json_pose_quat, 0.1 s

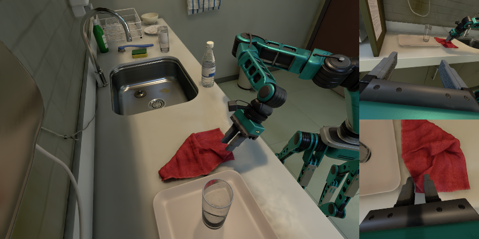R 315 -515 74, 31 -45 -84, -83 -56 0, 24. L 431 115 180, 30 -95 -11, -95 -30 -5, 94. Camera 748 -523 592, -68 -25 -69, -30 95 -5
{"right": {"position": [0.315, -0.515, 0.074], "rotation": [0.134, 0.847, -0.448, 0.251], "gripper": 0.024}, "left": {"position": [0.431, 0.115, 0.180], "rotation": [0.381, 0.591, -0.455, 0.546], "gripper": 0.094}}

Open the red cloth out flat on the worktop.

{"right": {"position": [0.309, -0.508, 0.071], "rotation": [0.129, 0.851, -0.445, 0.247]}, "left": {"position": [0.431, 0.115, 0.179]}}
